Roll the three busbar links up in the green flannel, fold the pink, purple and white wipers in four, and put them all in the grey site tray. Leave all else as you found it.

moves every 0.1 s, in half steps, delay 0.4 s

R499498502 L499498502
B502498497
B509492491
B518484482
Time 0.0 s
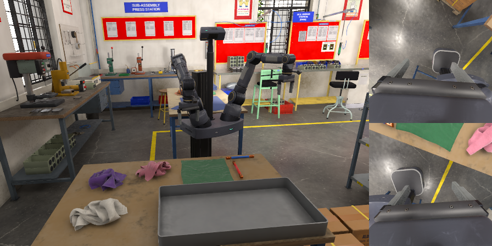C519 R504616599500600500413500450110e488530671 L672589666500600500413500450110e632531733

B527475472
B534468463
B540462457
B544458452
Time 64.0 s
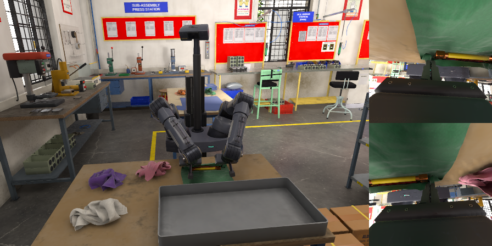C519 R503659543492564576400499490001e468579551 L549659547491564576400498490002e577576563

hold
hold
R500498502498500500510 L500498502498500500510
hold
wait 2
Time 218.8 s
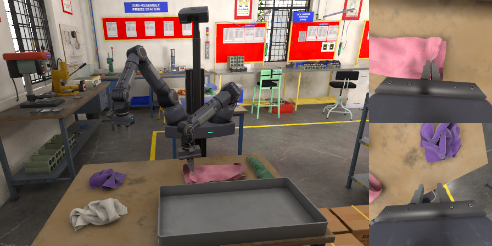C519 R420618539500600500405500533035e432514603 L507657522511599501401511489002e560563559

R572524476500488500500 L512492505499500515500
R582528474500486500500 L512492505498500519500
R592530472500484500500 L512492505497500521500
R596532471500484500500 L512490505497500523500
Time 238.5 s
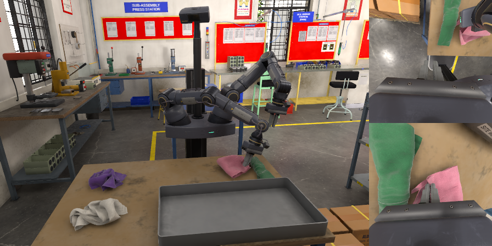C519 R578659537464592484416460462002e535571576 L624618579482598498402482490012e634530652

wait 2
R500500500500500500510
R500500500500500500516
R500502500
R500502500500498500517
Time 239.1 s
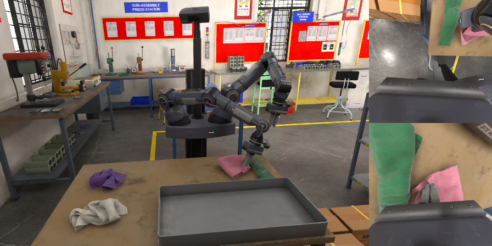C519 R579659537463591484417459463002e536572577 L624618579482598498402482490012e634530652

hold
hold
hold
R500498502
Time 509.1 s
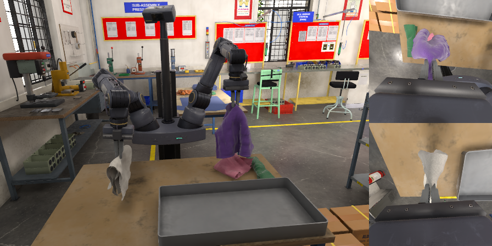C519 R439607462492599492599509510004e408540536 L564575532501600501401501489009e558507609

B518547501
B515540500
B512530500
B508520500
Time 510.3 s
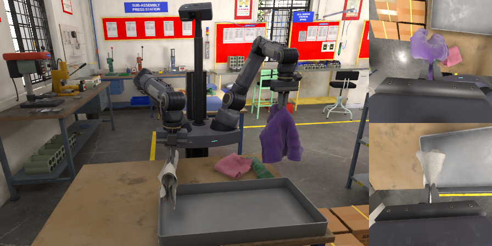C519 R487606449492599492599509510004e456540523 L612575520501600501401501489009e606507597

hold
hold
hold
hold
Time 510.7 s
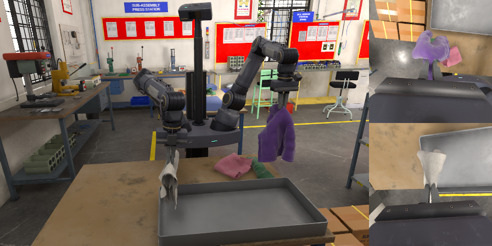C519 R487607449492599492599509510004e456540523 L613575520501600501401501488009e606507597

hold
hold
hold
hold
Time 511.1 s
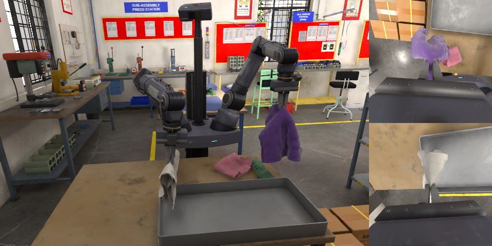C519 R487607449492599492599509510004e456540523 L613575520501600501401501489009e606507597

hold
hold
hold
hold
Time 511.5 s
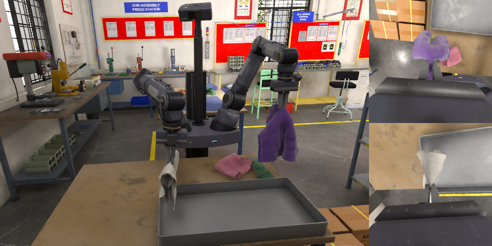C519 R487607449492599492599509510004e456540523 L613575520501600501401501489009e606507597

hold
hold
hold
hold
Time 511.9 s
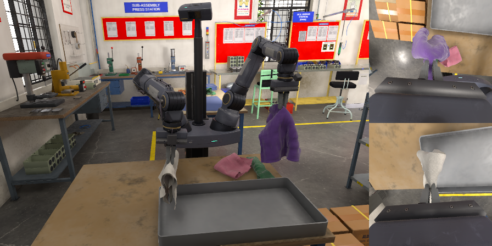C519 R487607449492599492599509510004e456540523 L613575520501600501401501489009e606507597

hold
hold
hold
hold
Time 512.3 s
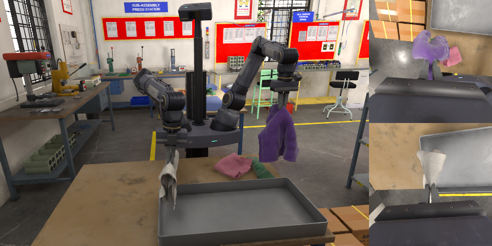C519 R487607449492599492599509510004e456540523 L613575520501600501401501489009e606507597

hold
hold
hold
hold
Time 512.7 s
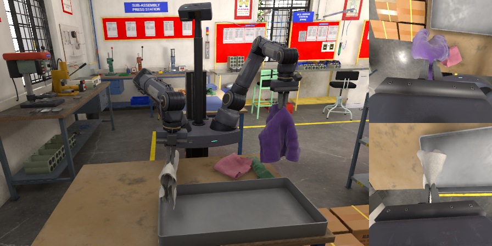C519 R487607449492599492599509510004e456540523 L613575520501600501401501489009e606507597

R499500502
R497504503
R492510502
R486518501
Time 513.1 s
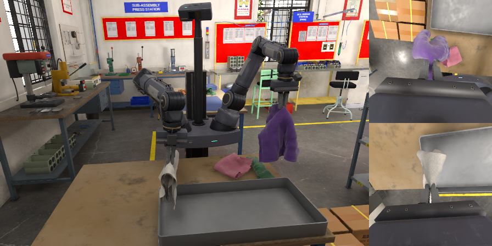C519 R487607449492599492599509510004e456540523 L613575520501600501401501489009e606507597

R480528503
R478534503
R478536501
R482536500
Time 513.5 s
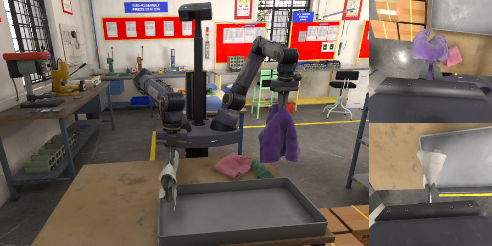C519 R487607449492599492599509510004e456540523 L613575520501600501401501489009e606507597

R486534501
R490534502500500500500
R493532504
R497530503500500502500
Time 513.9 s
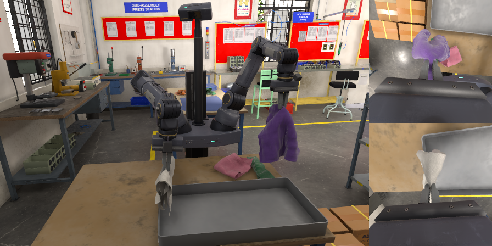C519 R482614449492599492599509510004e453542523 L613575520501600501401501489009e606507597

R498528500499500504500
R500528502499500506500
R503528503499500506500
R509526504498500507500
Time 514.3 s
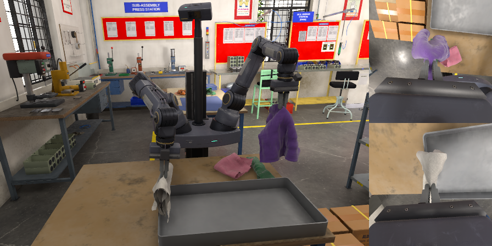C519 R480621449492599492599509510004e451544522 L613575520501600501401501489009e606507597

R517524504498500509500
R524524505498500511500
R530524505498500511500
R528524504498500511500
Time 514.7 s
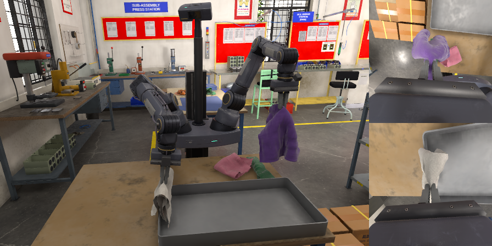C519 R480627449488599492599512509004e453546520 L613575520501600501401501489009e606507597

R528526506498500511500
R528528506499500513500
R530528505497500515500
R532530505497500515500
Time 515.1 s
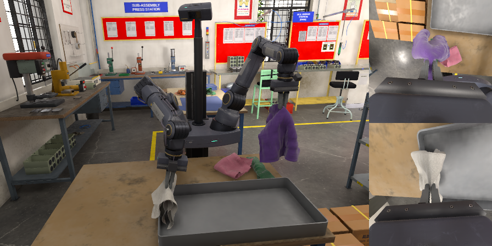C519 R484633449482598491598519509004e458548518 L613575520501600501401501489009e606507597

R530528505497500515500
R532530507497500515500
R532530507498500517500
R532530507498500517500
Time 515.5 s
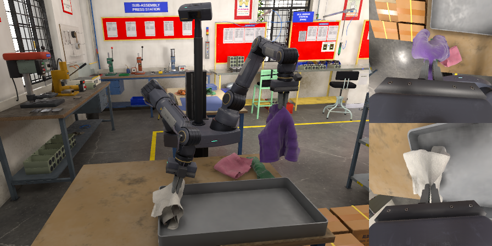C519 R491639450472596490596528508004e467552515 L613575520501600501401501489009e606507597

R534530506498500517500
R534528506497500515500
R534528506498500517500
R532526505497500515500
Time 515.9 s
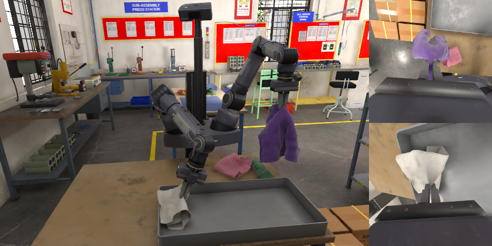C519 R497645451463592489592537507004e477557513 L613575520501600501401501489009e606507597

R532526507497500515500
R530522505497500515500
R532522507499500515500
R530522505499500513500
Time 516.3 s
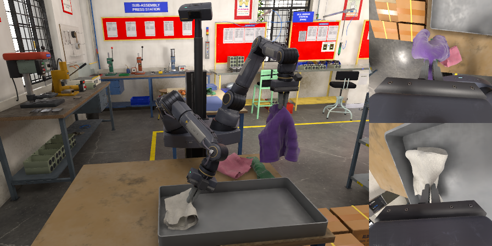C519 R504651451453587488587548507004e489565513 L613575520501600501401501489009e606507597

R526518506499500513500
R520514505498500511500
R513508503
R505504503499498502500
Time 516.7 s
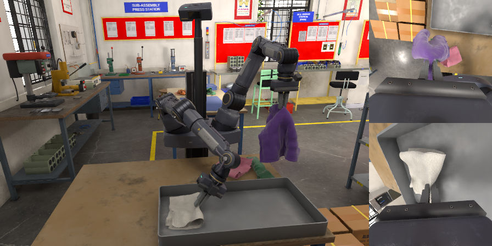C519 R511657452443581487582557506004e501575514 L613575520501600501401501489009e606507597

hold
R499498502500500500500
hold
hold
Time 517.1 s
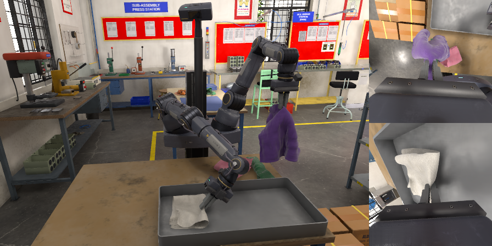C519 R517661453437577487577564505004e509584517 L613575520501600501401501489009e606507597

hold
hold
R494498501
hold
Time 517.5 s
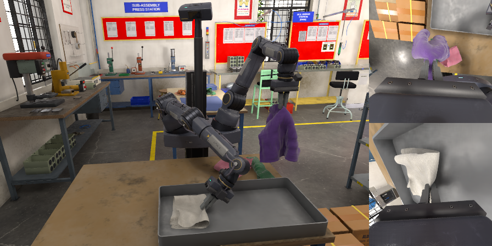C519 R517661453437576487577564505004e509585517 L613575520501600501401501489009e606507597

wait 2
R494500501500500502500
R490502500
R486504501499500504500
R486504501499500504500
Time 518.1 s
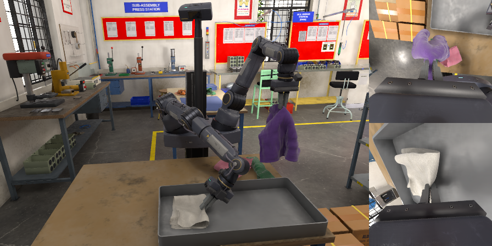C519 R517661453437576487577564505004e509585517 L613575520501600501401501489009e606507597

R488506501499500504500
R490504500499500502510
R492502502500500500503
R495500503500500500505
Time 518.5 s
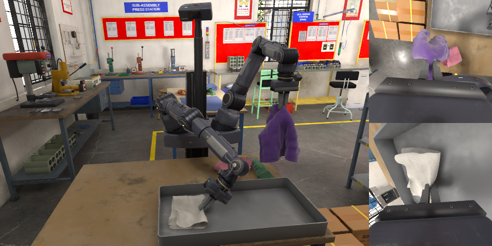C519 R515662453435575487575566505004e509585517 L613575520501600501401501489009e606507597

hold
R499500502500500500506
hold
R498498500500500500504
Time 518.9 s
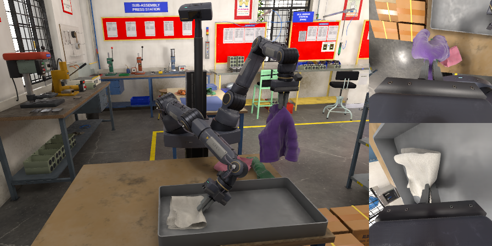C519 R514662452434574486574567505007e508586517 L613575520501600501401501489009e606507597

hold
R499500502
hold
hold
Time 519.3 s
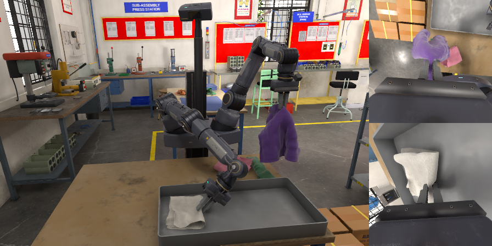C519 R513663452434574487574567504015e508587517 L613575520501600501401501489009e606507597

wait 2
R505496503
R514490505500500498500
R524484506
R529476507501500496500
R527474508501500496500
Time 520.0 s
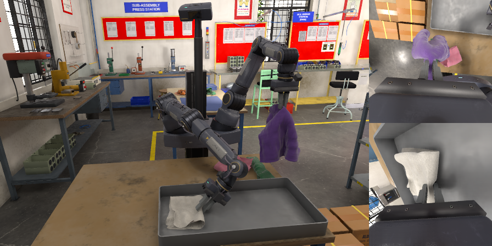C519 R513662452434574486574567504016e509587517 L613575520501600501401501489009e606507597

R518468506501500494500
R506464509502500489500
R496456509503500485500e455430486
R489448515501500479500
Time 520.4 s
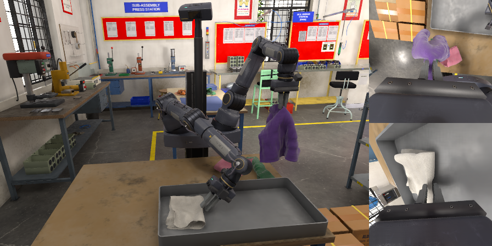C519 R518660453435575487575566505016e511587518 L613575520501600501401501489009e606507597

R490446517502498475500
R489452515503498479500
R493466512503500485500
R496482507502500491500
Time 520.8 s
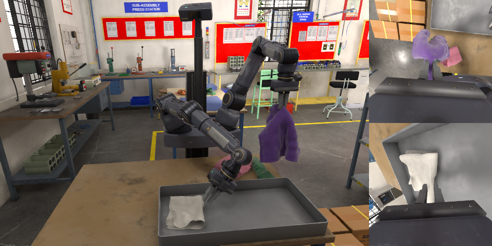C519 R520652455442580487580559506016e508577517 L613575520501600501401501489009e606507597

hold
hold
R499498502
hold
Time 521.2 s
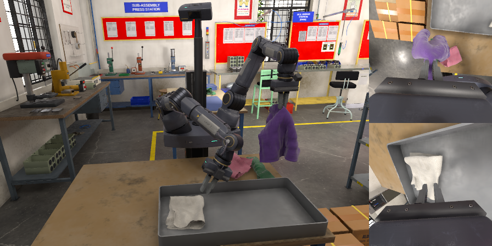C519 R519643457453588488588548507016e496561516 L613575520501600501401501489009e606507597

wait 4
R497496503500502498500 L496498501500498500500
R493492504499506494500 L496496501
R487486507498508490500 L492494502500494500500
R484480512497512486500 L490492500500492500500
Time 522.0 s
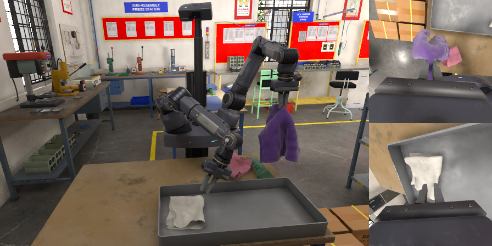C519 R519643457454588488588547507016e495560515 L613575520501600501401501489009e606507597

R483472514498516482500 L487492499500488500500
R480468517497520478500 L485490499500486500500
R476466518496520476500 L483490498500486500500
R474462521498522474500 L483488498498484500500
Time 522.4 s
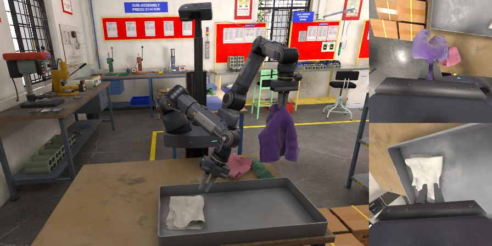C519 R518642458456589489590544504016e492558515 L612575519500600501401500487009e606507597

R475460523497524472500 L481488498498482500500
R475458523497526472500 L481486496500480500500
R475458523497528472500 L479486497500480500500
R477458524499528469500 L479486497500480500500
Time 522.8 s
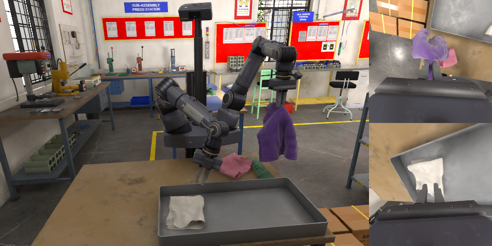C519 R514636461469595491595531491016e481549517 L610573519500600501403500477009e605507597

R479460526499526471500 L479486497500480500500
R479460526500526473500 L479486497500480500500
R483464523502524475500 L481488496500482498500
R487466522502522475500 L479488497498482499500
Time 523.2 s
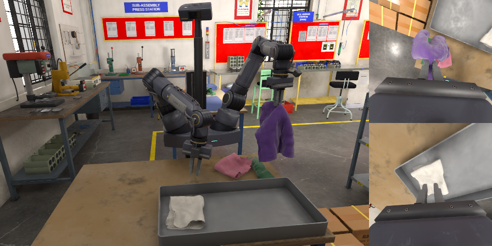C519 R509627466489599493595509471016e467540522 L606571518500600500407500463009e605507596

R491468523503522477500 L477488497498482500500
R493468522505520478505 L475486498500480500500
R494470524509520479500 L474486496500480500500
R492470525511520477500 L472486494500480500500
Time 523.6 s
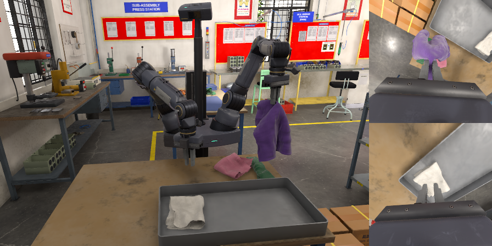C519 R505620470505600494590493456016e454533529 L602569517500600500412500452009e605507595

R492470525511520477500 L468486495500480500500
R492468525511520477504 L466486496500478500500
R494468526513520478500 L466484494500478500500
R494468526515520478500 L466484494500476500500
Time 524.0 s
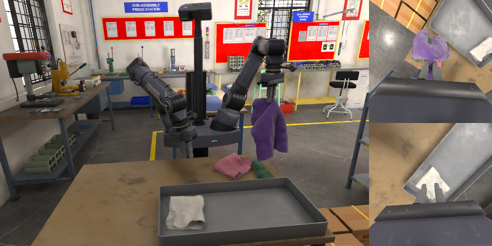C519 R504613475522598496578480441021e446529535 L597566515500600500421500438009e604507594

R494470528517518475500 L466486496500478500500
R494472528517518475505 L464486494500478500500
R494472526517516475500e466506521 L464486494500478500500
R496474526517516475500e466508521 L464486496500476500500
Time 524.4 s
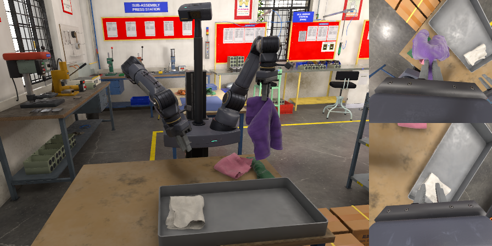C519 R502606479537593500565474429025e439527541 L590563514500600500432500427009e604507591

R495476524515514478500 L466488496498478500500
R495478524515514478500 L468490497498478500500
R498478525515512478500 L468490497500478500500
R497482523513512478505 L471492499500480502500
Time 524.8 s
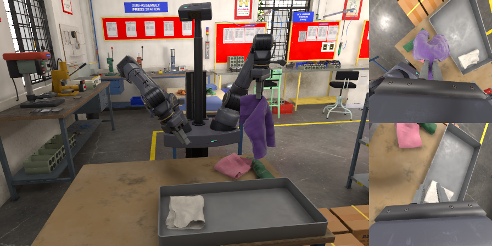C519 R501601484551586504552473419030e433527546 L583561512501600500443501418009e602507588

R499482521513510478500 L473492498500480502500
R499484523513510476500 L475494500500480500500
R503484522514510474500 L473494498500478500500
R504486524516508473500 L471494499500478500500
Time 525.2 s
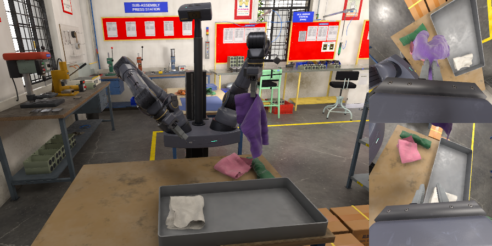C519 R500597489564576507540475412030e427528550 L576559511500600500457500410008e601507586

R508486523518506473500 L471494499500478500500
R510486524518506473500 L471494501500478500500
R510486524518506473500 L473496500500478500500
R510488524518508471500 L473496500498478500500
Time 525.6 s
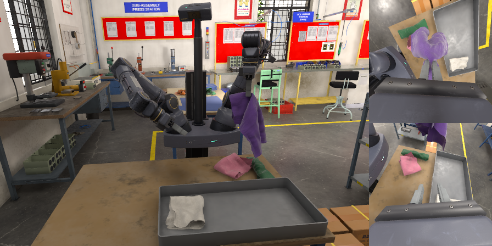C519 R500593493578562508527478406035e422529554 L570557510500600500473500404008e599507583

R512488524518506473500 L475496500498478500500
R513490521516506473500 L475494500500480500500
R513490519515504476500 L479496499500482500500
R511492518513504478500 L482496500500484500500
